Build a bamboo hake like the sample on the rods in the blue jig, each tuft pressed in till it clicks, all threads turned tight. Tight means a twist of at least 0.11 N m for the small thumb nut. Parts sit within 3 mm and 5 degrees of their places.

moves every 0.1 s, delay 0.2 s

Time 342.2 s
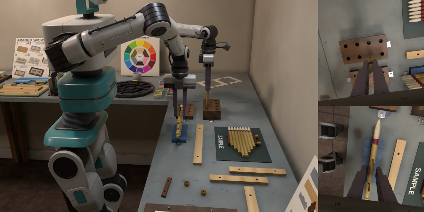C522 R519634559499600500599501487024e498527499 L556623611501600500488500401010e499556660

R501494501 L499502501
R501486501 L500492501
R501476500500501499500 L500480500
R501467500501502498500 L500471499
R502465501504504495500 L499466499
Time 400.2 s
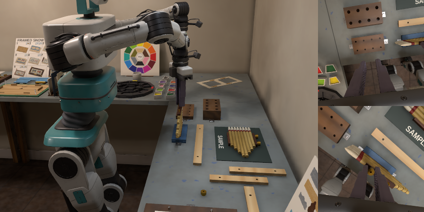C522 R520624566500600500530500404016e499532498 L524597617500600500488500401024e483548678

R500500500499554500500
R499500500500554500500
R500500500500554500500
R500500500500554500500e495487510
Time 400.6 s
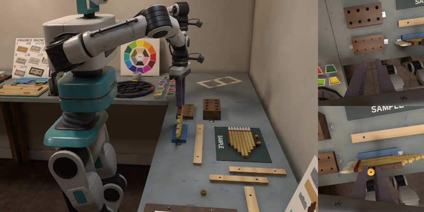C522 R520624566500600500449500414016e498528500 L524597617500600500488500401024e483548678

R500500500500554500500
R500500500500551500500
R500500500500531500500
R500500500500510500500
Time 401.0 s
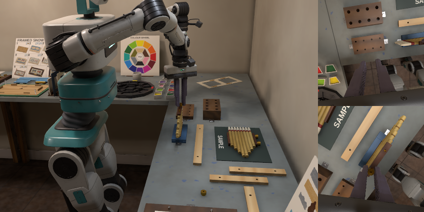C522 R520624566500600500402500479016e496523503 L524597617500600500488500401024e483548678

hold
hold
R500500500500499500511
R500500500500494500500
R500500500500476500500
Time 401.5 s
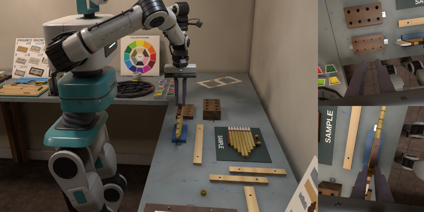C522 R520624566500600500400500507016e495521505 L524597617500600500488500401024e483548678

R500500500500458500500
R500500500500451500500
R500500500500450500500
R500500500500449500500
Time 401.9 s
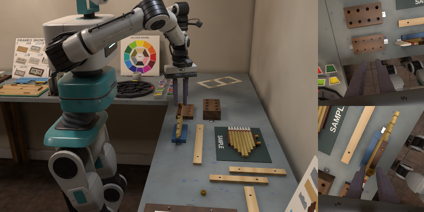C522 R520624566500600500404500472027e496523503 L524597617500600500488500401024e483548678

R500500500500449500500
R500500500500449500500
R500500500500449500500
R501500500500449500500
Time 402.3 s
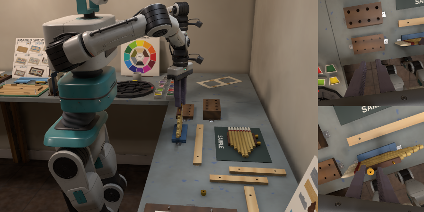C522 R520624566500600500451500413027e498528500 L524597617500600500488500401024e483548678

R500501500500450500500
R500500501500450500500
R500500500500449500500e501505497
R500500500501449500500
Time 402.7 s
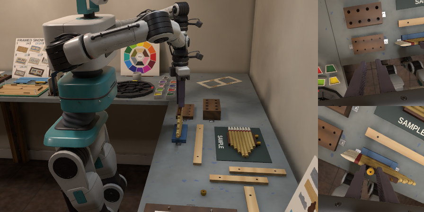C522 R520624566500600500527500404027e499533498 L524597617500600500488500401024e483548678

R500500500500449500500
R500500500500449500500
R500500500500449500500
R500501499500450500500
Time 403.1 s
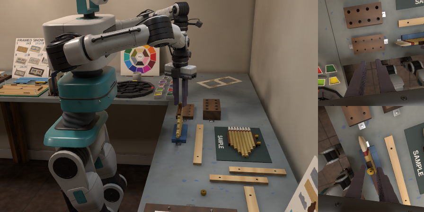C522 R520624566500600500587500451027e500536497 L524597617500600500488500401024e483548678

R500500500500450500500
R499500500500449500500
R500500500500449500500e501503501
R500500500500449500500
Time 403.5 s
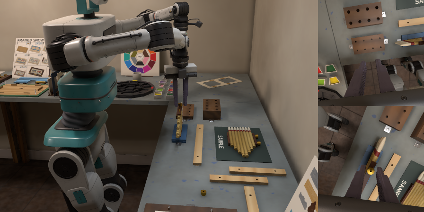C522 R520624566500600500597500526027e501539495 L524597617500600500488500401024e483548678

R500500500500449500500
R500501500500449500500
R500500500499450500500
R500500500499450500500
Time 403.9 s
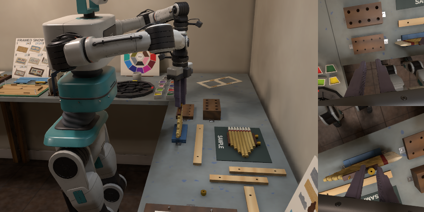C522 R520624566500600500550500586027e501541495 L524597617500600500488500401024e483548678

R500500501500449500500
R500500500500449500500
R500500500500449500500
R500500500500449500500
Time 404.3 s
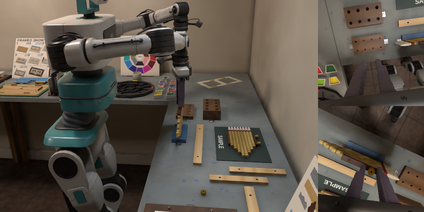C522 R520624566500600500475500597027e501544494 L524597617500600500488500401024e483548678

R500500500500453500500
R500500500500471500500
R500500500499490500500
hold
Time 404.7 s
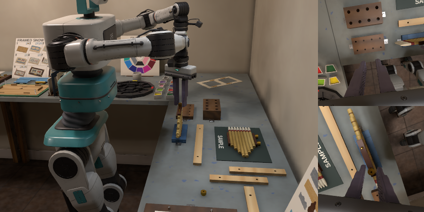C522 R520624566500600500415500553027e501546494 L524597617500600500488500401024e483548678

hold
R500500500500502500473e500497501
R500500500500503500500e500497501
R500500500500504500500e500499500
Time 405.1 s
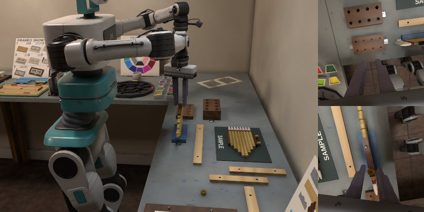C522 R520624566500600499411500545027e501546494 L524597617500600500488500401024e483548678

R500500500501507500500e500500499
R500500500501525500500
R500500500500544500500
R500500500500552500500
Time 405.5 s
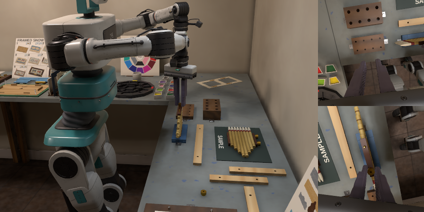C522 R520624566500600500414500552016e501545494 L524597617500600500488500401024e483548678

R500500500500554500500
R500500499500555500500e499492501
R500500499500555500500
R500500500500554500500
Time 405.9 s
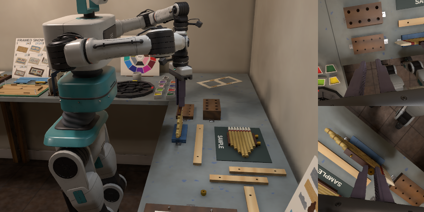C522 R520624566500600500472500596016e501544494 L524597617500600500488500401024e483548678

R500500500500554500500
R500500499500554500500
R500500499500554500500
R500500499500554500500
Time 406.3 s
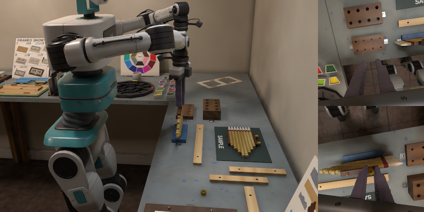C522 R520624566500600500552500585016e501541495 L524597617500600500488500401024e483548678

R500500500499554500500
R500500500499555500500e499491506
R500500499500555500500
R500500499500554500500
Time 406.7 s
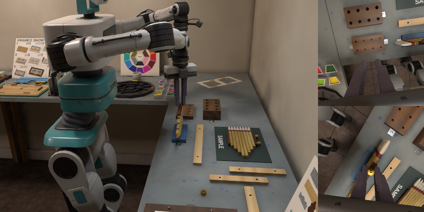C522 R520624566500600500598500519016e501539495 L524597617500600500488500401024e483548678

R500501500500554500500
R500501500499554500500
R500500500499554500500
R500500499500554500500e497488503
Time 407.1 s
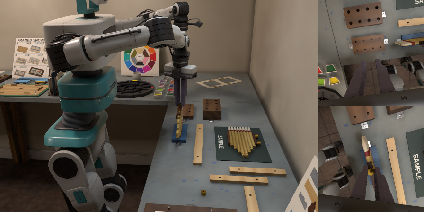C522 R520624566500600500580500440016e500536496 L524597617500600500488500401024e483548678

R500500499500554500500
R500500500499554500500
R500500500499554500500
R500500499499554500500
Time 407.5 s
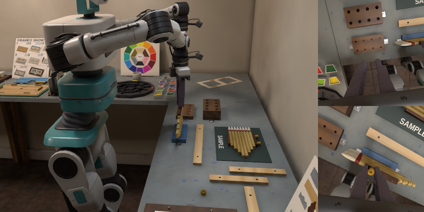C522 R520625566500600500510501400016e499532498 L524597617500600500488500401024e483548678

R500500499500555500500
R500500499499555500500
R500500500499554500500
R500500500499554500500
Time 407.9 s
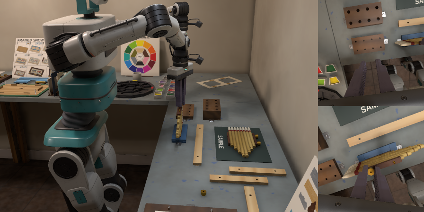C522 R520625566500600501433500426016e498528500 L524597617500600500488500401024e483548678

R500500500500550500500
R500500500500531500500
hold
hold
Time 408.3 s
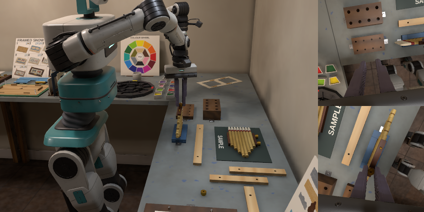C522 R520625566500600500400500498016e496523503 L524597617500600500488500401024e483548678

R500500500500500500500
hold
R500500500500500500511
R500500500500499500500
R500500500500494500500
R500500500500476500500
R500500500500458500500
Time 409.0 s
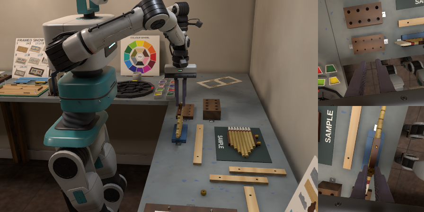C522 R520625566500600500400500507016e496522504 L524597617500600500488500401024e483548678

R500500500500451500500
R500500500500449500500
R500500500500449500500
R500500500500449500500
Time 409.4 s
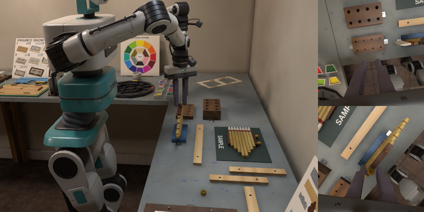C522 R520625566500600500411500454027e497526502 L524597617500600500488500401024e483548678

R500500500500449500500e502506496
R500500500500449500500
R500500500500449500500
R500501499500450500500
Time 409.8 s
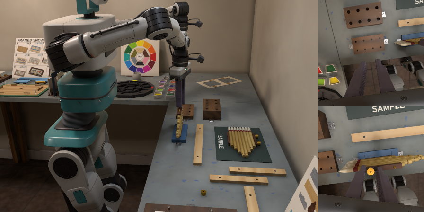C522 R520625566499600500470500405027e499530499 L524597617500600500488500401024e483548678

R500500500500450500500
R500500500500449500500
R500500500501449500500
R500500500500449500500
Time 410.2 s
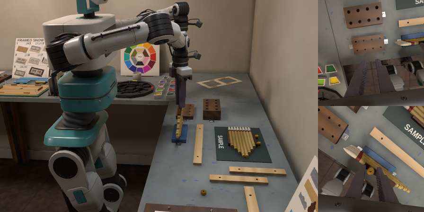C522 R520625566500600499545500411027e500534498 L524597617500600500488500401024e483548678

R500500500500449500500
R500500500500449500500
R500500500500449500500
R499501500500449500500e500502499
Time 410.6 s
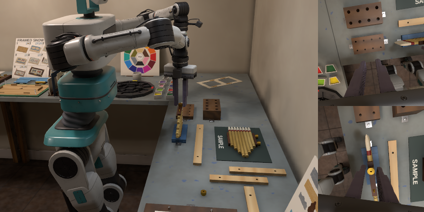C522 R520625566500600500595500469027e500537496 L524597617500600500488500401024e483548678

R500500500500449500500
R500499500500449500500
R500500500500449500500
R500501500499449500500
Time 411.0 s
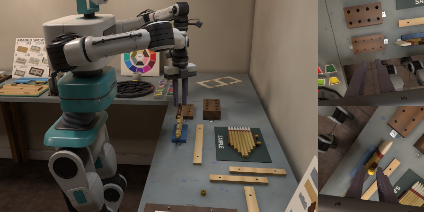C522 R520625566500600500589500545027e501539495 L524597617500600500488500401024e483548678

R500500500499450500500
R500500501500450501500
R500500500500449501500
R500500500500449500500
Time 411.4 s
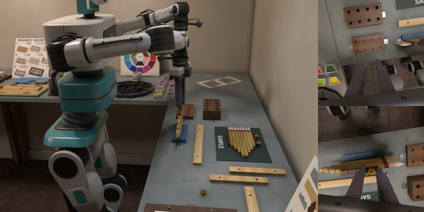C522 R520625566500600500532500595027e501542495 L524597617500600500488500401024e483548678

R500500500500449500500
R500500500500449500500
R500500500500449500500e500500500
R500500500500453500500
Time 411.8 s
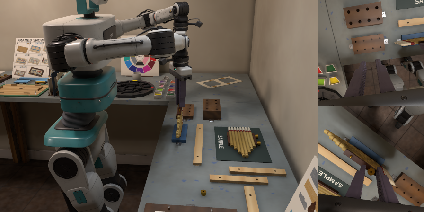C522 R520625566500600500456500590027e501545494 L524597617500600500488500401024e483548678

R500500500500471500500
R500500500500490500500
hold
R500500500
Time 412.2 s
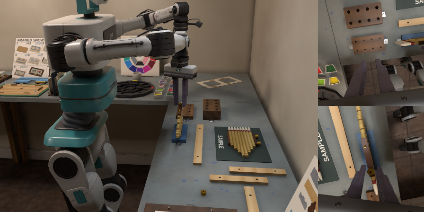C522 R520625566500600500411500545027e501545494 L524597617500600500488500401024e483548678

R500500500500500500473
R500500500500502500500
R500500500500503500500
R500500500500503500500
R500500500500507500500
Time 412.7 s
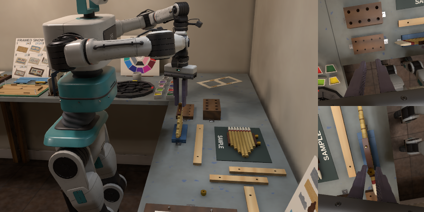C522 R520625566500600500411500546017e501545494 L524597617500600500488500401024e483548678

R500500500500525500500
R500500500500544500500
R500500500500553500500
R500500500500554500500
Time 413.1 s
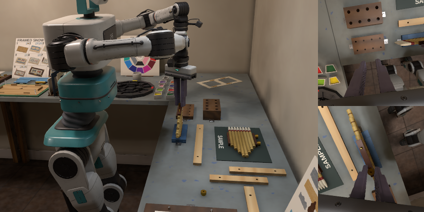C522 R520625566499600500427500568017e501545494 L524597617500600500488500401024e483548678

R500500500500554500500
R500500500499554500500e499492502
R500500499499554500500
R500500499500555500500
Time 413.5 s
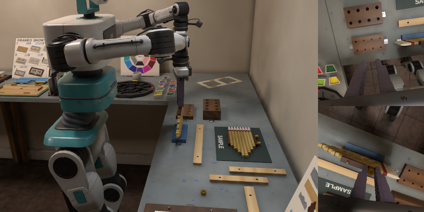C522 R520625566499600500501500600017e501544494 L524597617500600500488500401024e483548678

R500500499500555500500
R500501499499554500500
R500501499499554500500
R500501499499554500500
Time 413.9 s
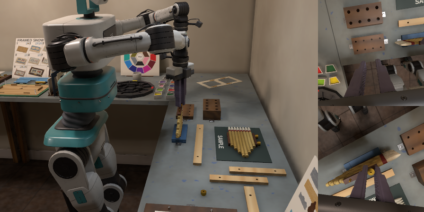C522 R520625566500600501575500566017e501541495 L524597617500600500488500401024e483548678

R500501499500554500500e499491503
R500501499500555500500
R500501499499555500500
R500501499499554500500
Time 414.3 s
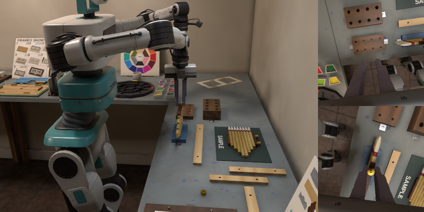C522 R520625566500600500599500489017e501538496 L524597617500600500488500401024e483548678

R500501499500554500500
R499501499500554500500
R499501499499554500500
R500501499499554500500e497489506
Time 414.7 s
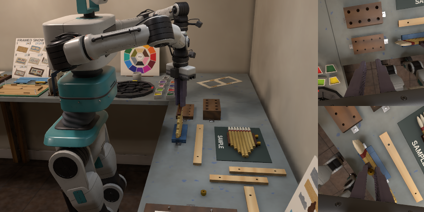C522 R520625566500600501559501419017e500535497 L524597617500600500488500401024e483548678

R500500499500554500500
R500500499500554500500
R500501500499554500500
R500501500499554500500
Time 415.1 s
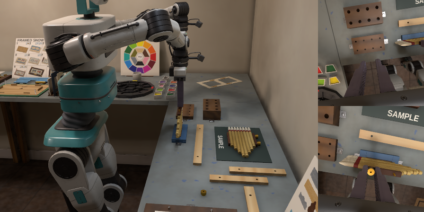C522 R520625566500600501480501402017e499531498 L524597617500600500488500401024e483548678

R500500500500555500500
R500500500500555500500
R500500500500554500500
R500500500500550500500
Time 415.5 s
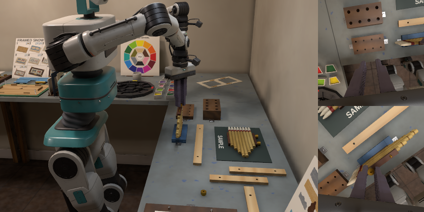C522 R520625566500600500414500449017e498527501 L524597617500600500488500401024e483548678

R500500500500531500500
hold
hold
R500500500500500500500
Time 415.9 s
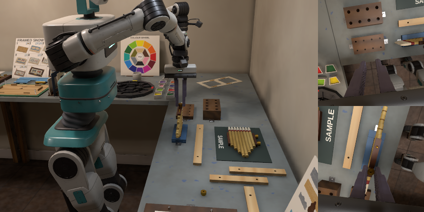C522 R520625566500600500400500505017e496523503 L524597617500600500488500401024e483548678

hold
R500500500500500500510
R500500500500499500500
R500500500500494500500
R500500500500476500500
R500500500500458500500
R500500500500451500500
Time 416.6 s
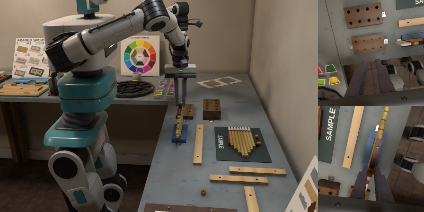C522 R520625566500600500400500497020e496523503 L524597617500600500488500401024e483548678

R500500500500450500500
R500500500500449500500e503507497
R500501500500449500500
R500500500500450500500
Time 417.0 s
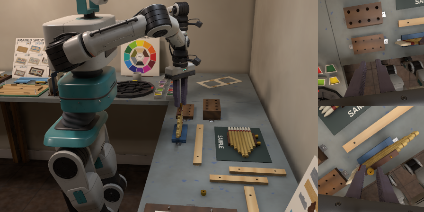C522 R520625566500600500429500430027e498528500 L524597617500600500488500401024e483548678

R500500500500450500500
R501500500500449500500
R500500500500449500500
R500500500500450500500
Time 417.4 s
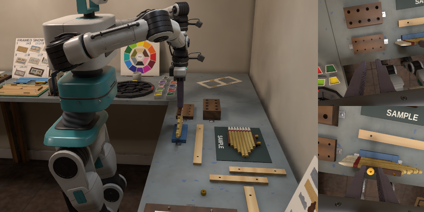C522 R520625566500600500499500400027e499532499 L524597617500600500488500401024e483548678

R500500500500450500500
R500500500500449500500
R500500500500449500500
R500501500500449500500
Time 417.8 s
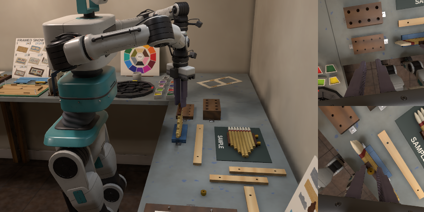C522 R520625566500600500569500428027e500536497 L524597617500600500488500401024e483548678

R500500500500449500500
R499500500500450500500e500502498
R500500500500450500500
R500500500500449500500
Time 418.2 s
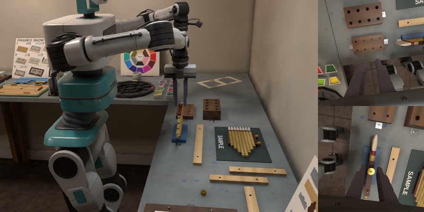C522 R520625566500600500600500498027e501539496 L524597617500600500488500401024e483548678

R500500500500449501500
R500500500500450501500
R500500500500450500500
R500500500500449500500
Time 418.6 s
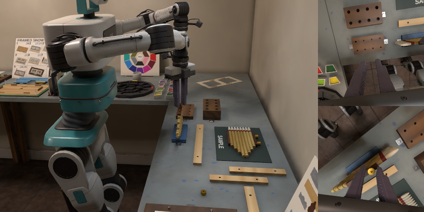C522 R520625566500600500573500569027e501541495 L524597617500600500488500401024e483548678

R500500500500449500500
R500500500500449500500
R500500500500449500500
R500500500500450500500e500500500
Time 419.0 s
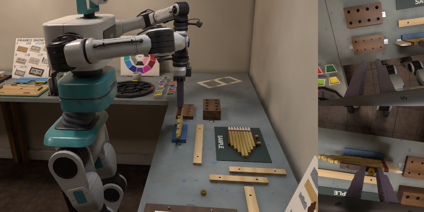C522 R520625566500600500504500600027e501543494 L524597617500600500488500401024e483548678

R500500500500450500500
R500500500500449500500
R500501500500453500500
R500500500500471500500
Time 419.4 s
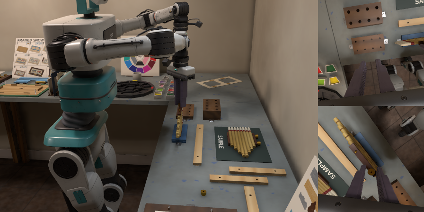C522 R520625566499600500432500574027e501544494 L524597617500600500488500401024e483548678

hold
hold
R500500500500500499500
hold
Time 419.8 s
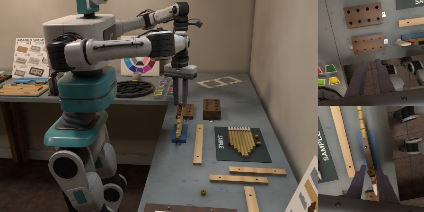C522 R520625566499600500411499546027e501546494 L524597617500600500488500401024e483548678

hold
R500500500500502500473
R500500500500503501500
R500500500500503501500
